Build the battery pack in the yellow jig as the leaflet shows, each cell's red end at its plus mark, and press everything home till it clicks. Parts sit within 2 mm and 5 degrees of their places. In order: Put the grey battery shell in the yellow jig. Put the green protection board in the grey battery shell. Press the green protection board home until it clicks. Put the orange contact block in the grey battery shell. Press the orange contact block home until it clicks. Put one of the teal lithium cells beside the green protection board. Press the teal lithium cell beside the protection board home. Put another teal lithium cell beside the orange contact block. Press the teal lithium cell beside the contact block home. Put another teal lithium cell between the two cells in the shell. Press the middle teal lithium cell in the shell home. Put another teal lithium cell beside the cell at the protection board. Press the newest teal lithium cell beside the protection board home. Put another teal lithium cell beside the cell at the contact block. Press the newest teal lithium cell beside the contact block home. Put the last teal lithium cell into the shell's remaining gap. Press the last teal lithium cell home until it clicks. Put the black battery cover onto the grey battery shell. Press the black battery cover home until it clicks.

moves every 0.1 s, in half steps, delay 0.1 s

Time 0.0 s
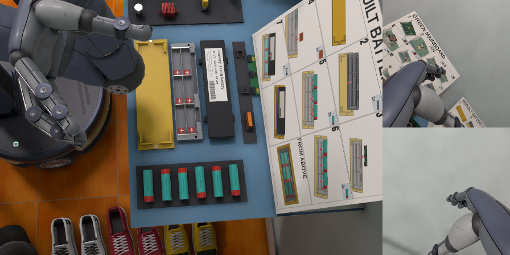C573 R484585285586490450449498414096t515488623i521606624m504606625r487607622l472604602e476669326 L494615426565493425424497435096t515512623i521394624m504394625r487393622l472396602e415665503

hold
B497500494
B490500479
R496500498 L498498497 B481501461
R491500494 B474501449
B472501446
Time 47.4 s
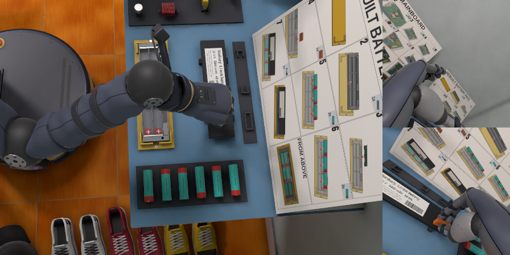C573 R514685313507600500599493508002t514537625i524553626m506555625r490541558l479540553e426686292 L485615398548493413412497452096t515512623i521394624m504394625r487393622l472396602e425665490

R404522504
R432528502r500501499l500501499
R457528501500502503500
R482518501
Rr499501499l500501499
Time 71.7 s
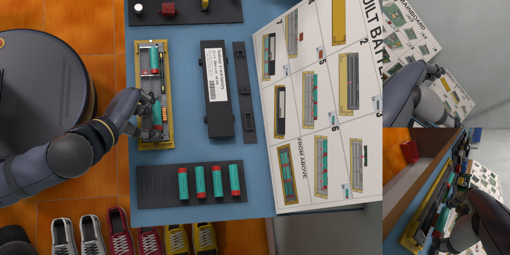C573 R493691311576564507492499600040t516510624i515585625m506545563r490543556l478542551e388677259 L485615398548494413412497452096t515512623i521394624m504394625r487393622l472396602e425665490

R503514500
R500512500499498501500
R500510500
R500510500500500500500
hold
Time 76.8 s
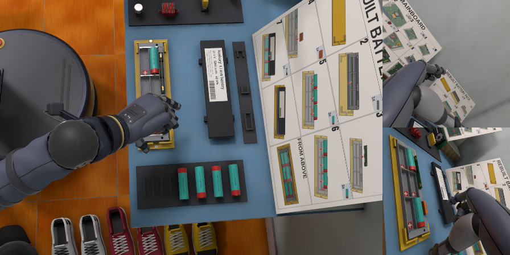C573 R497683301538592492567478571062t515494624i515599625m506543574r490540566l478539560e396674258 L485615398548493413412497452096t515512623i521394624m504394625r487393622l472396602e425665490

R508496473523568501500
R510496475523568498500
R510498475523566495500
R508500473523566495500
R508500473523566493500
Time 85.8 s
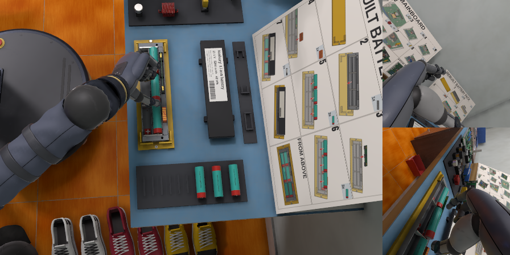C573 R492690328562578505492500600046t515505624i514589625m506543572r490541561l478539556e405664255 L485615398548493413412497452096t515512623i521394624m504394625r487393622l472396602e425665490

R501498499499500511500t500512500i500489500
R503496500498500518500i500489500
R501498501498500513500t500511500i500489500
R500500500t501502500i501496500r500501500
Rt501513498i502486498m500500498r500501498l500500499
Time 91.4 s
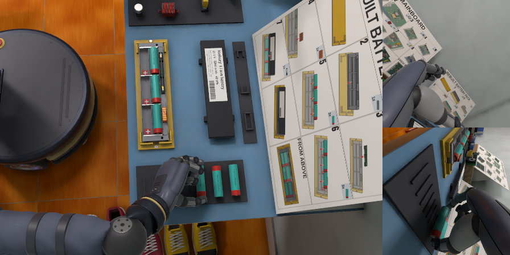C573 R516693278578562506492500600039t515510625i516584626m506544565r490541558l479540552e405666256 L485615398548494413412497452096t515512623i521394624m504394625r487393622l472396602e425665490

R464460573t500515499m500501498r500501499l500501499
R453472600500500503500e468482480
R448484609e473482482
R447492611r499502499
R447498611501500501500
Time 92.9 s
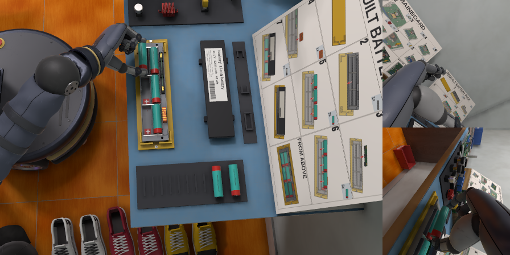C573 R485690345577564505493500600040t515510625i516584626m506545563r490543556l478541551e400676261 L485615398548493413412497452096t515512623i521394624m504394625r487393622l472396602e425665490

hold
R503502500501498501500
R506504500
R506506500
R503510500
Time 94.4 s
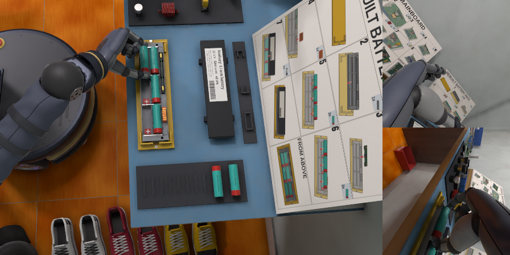C573 R485694345576564506492499600040t514509625i515584626m506545563r490543556l478541551e399677262 L485615398548493413412497452096t515512623i521394624m504394625r487393622l472396602e425665490

R500496500t500499500i500501500
R500484500500500508500t500498500i500502500
R500472500499500517500t500497500i500503500
R501476501496500525500
R501486501497500530500m500499504r500498504l500500502
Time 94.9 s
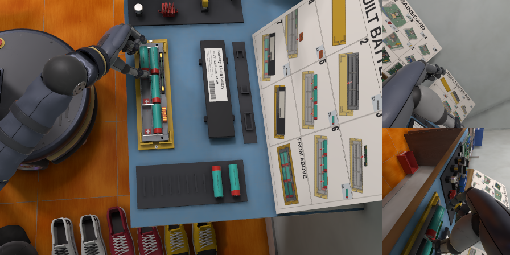C573 R485690345568573505492500600045t514506625i515588626m506545563r490543556l478541551e406675262 L485615398548493413413497452096t515512623i521394624m504394625r487393622l472396602e425665490

R501494501499500520500t500498500i500501500m500499506r500499503l500499503
R500498500t501499500i500501500m500500506r500498507l501498506
Rt501499500m500500506r500500504
Rm500500506r500500504l500500503
R500500500499500501500t500503500i500497500r500499504l500500503
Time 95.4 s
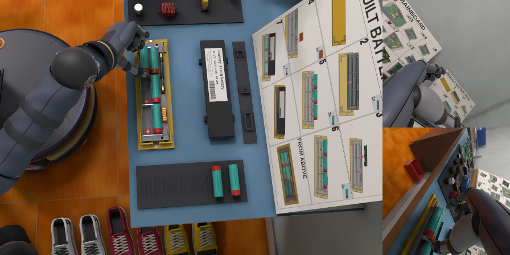C573 R485690345561579505492500600046t515505625i515589626m506544572r490541563l479540557e409674263 L485615398548493413412497452096t515512623i521394624m504394625r487393622l472396602e425665490

R501498501498502510500t500511500i500489500
R501496501499502517500i500489500l501499502
R501498499501500513500t500510500i500489500
Rt500507500i500495500
Rt500502500i500496500
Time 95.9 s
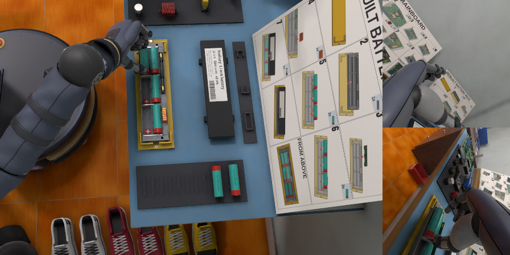C573 R485690345554584504493499600027t515517625i515575626m506544574r490540566l479539560e413673264 L485615398548494413412497452096t515512623i521394624m504394625r487393622l472396602e425665490

R500502500t500502500
R500506500i500496499
R499508501t501507499i501491499m500500499r500500498l500500499
R499512501t500502500i501500500m500500501r500501500l500501500
R499520501i500502501m500500501l500500501
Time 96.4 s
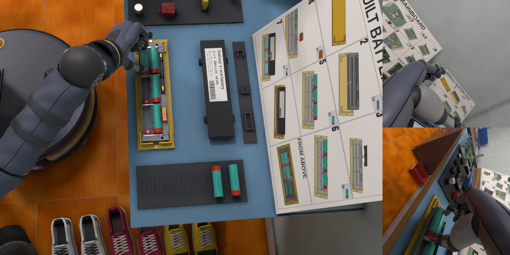C573 R485691345555584504493500600021t514521624i515569625m507544573r490540565l479539559e412674264 L485615398548493413412497452096t515512623i521394624m504394625r487393622l472396602e425665490

R500528500499500501500t502500500i500504500r500500501l500500501
R499528501i500505500
R496522501t504499500
Ri501505501
R493506501t505499500
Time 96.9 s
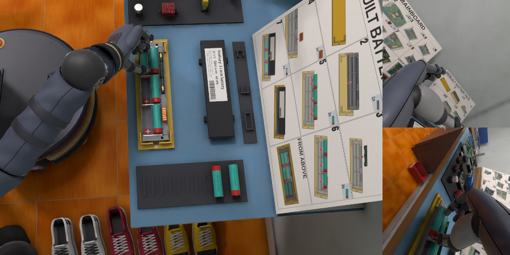C573 R486693345556583504493499600021t512521624i514571624m507544575r490540566l478539560e411675265 L485615398548493413412497452096t515512623i521394624m504394625r487393622l472396602e425665490

R493494501i501506502
R494482503t506498500
R494474503i501504501
R497480500t502500501i500499500
Rt498500500i500497499
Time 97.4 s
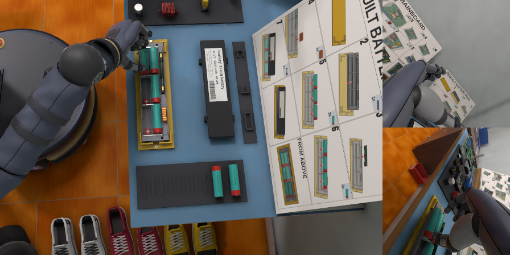C573 R485689345554584504493500600026t518519624i515577626m507544575r490540566l478539560e413673264 L485615398548493413412497452096t515512623i521394624m504394625r487393622l472396602e425665490

Rt497501500
hold
R501498499503502500500t499495500i500504500
R509492486510516502500t500487500i500513500
R517486471520532507500t500479500i500521500
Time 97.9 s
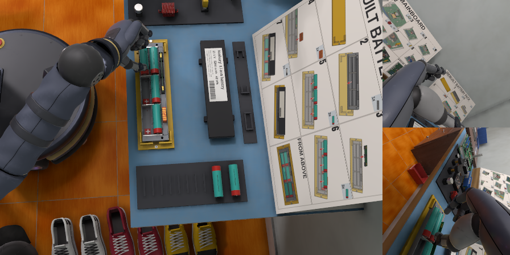C573 R486688343554584504498497600031t515515624i515579626m507544575r490540566l478539560e412673264 L485615398548493413412497452096t515512623i521394624m504394625r487393622l472396602e425665490

R523482460526546511500t500479500i500521500
R528480453529554517500e473510495
R531482450530558518500
R532486449529562520500
R532488449526562517500
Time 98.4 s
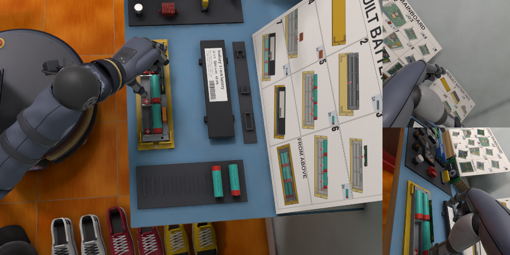C573 R493684330542591503549475583062t515494624i515600625m507544575r490540566l478539560e405675262 L485615398548494413412497452096t515512623i521394624m504394625r487393622l472396602e425665490

R531490450525564512500
R529492449525564510500
R529494449524566508500e497536532
R529496449522566507500e502542541
R529498449522566504500
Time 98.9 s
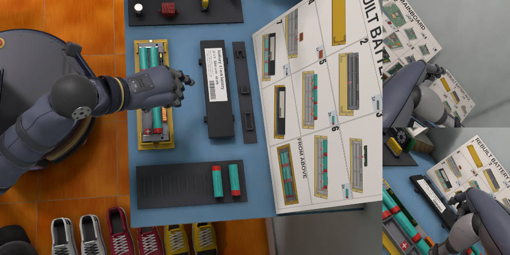C573 R501682316534594503589466531062t515494624i515600626m507544575r490540566l478539560e404683269 L485615398548494413412497452096t515512623i521394624m504394625r487393622l472396602e425665490

R529500449524566503500
R529500449523566501500
R529500449521566500500
R529502452524566497500
R526502455524566494500
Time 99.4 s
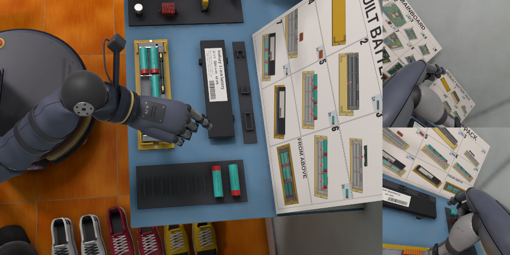C573 R509682301537593504588467465062t515494624i515600626m507544575r490540566l478539560e409692283 L485615398548494413412497452096t515512623i521394624m504394625r487393622l472396602e425665490

R526502455524566491500
R525504456529564487500
R523506457531562483500
R522508459532558482500
R522510459533556480500e522506551
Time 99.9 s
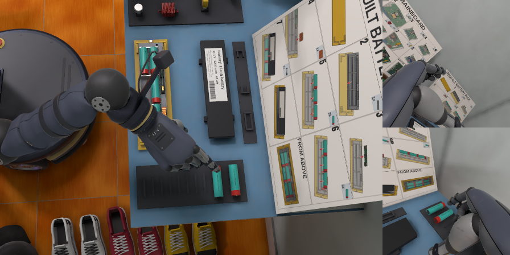C573 R516683289551586505547477415062t515494624i515600626m507544575r490540566l478539560e415697300 L485615398548494413412497452096t515512623i521394624m504394625r487393622l472396602e425665490

R523514457535554479500e522502545
R523520457533548480500e521498538
R520528463528534486500e512496513
R517530468517522489500e502496487
R508520479e499498484
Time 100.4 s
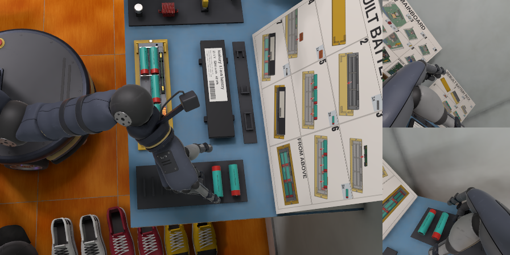C573 R522689278566575505509499400062t515494624i515600626m507544575r490540566l478539560e419696305 L485615398548494413412497452096t515512623i521394624m504394625r487393622l472396602e425665490

R502506493501502499500e500498494
hold
hold
R503522500500500494500t500505500i500496500
R506542500502500487500t500512500i500488500
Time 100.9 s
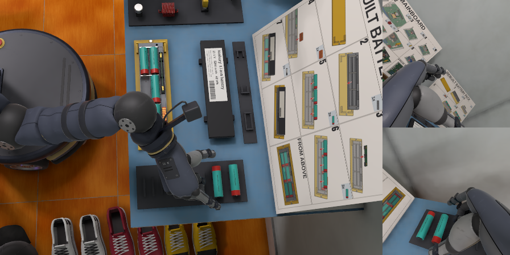C573 R523692277568574505508500400061t515495624i515598626m507544575r490540566l478539560e418697305 L485615398548493413412497452096t515512623i521394624m504394625r487393622l472396602e425665490

R504538502t500512500
R503522500499500496500t500511500i500490500
R501510501
Rt500505500i500496500m500500499r500500499l501500499
Rt499509500i500491500m500500497r500500497l501500497
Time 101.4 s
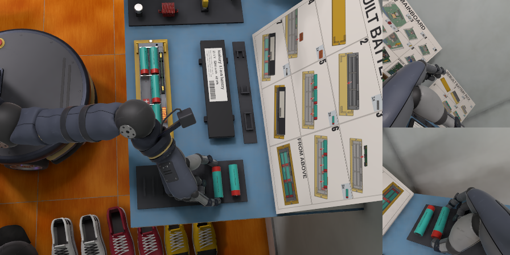C573 R524697277571570505508500400041t516508625i515586626m507544574r490540566l478539560e414699306 L485615398548493413412497452096t515512623i521394624m504394625r487393622l472396602e425665490

Rt500514499i501486499
Rm500500497r500500497l501500497
Rt500515499i501486499m500500497r500500497l501500497
Rt499515499m500500497
Rm500500497r500500497l500500498
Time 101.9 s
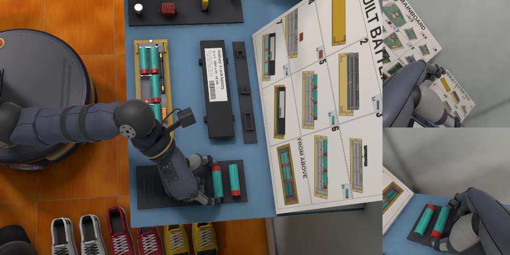C573 R524698277571570505508500400040t516509625i516584626m507544569r490540561l479539555e414699306 L485615398548493413412497452096t515512623i521394624m504394625r487393622l472396602e425665490

Rm500500497r500500497l500500498
hold
R500500500m500500497r500501497l500501498
R500492500
R500482500499498501500m500500497
R494460505489490502500
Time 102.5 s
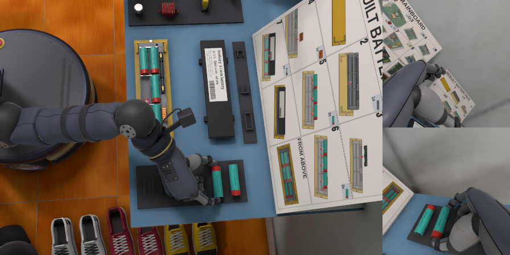C573 R524697277571570505508500400040t515510625i516584626m507544565r490541557l479540552e415699306 L485615398548494413412497452096t515512623i521394624m504394625r487393622l472396602e425665490

R488444511474480504500t502515499i501486499m500501498r500501499l500501499e493494466
R482446516461470514500e490490450
R481456520454464520500e489486443
R482468522453460526500r499502499l500501499
R482478522456458529500
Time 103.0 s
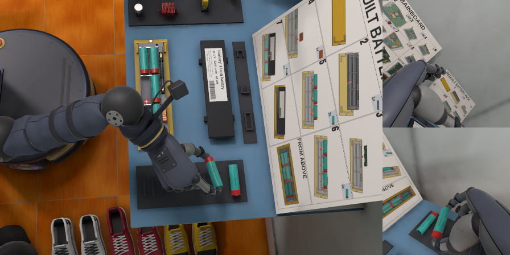C573 R520684281561579498534472410040t515509625i516584626m507545563r490542556l478541551e413695293 L485615398548493413412497452096t515512623i521394624m504394625r487393622l472396602e425665490

R481482523460454531500
R479486522465450529500
R476488522470446527500
R475492523473442524500
R475492523474440519500e475458431
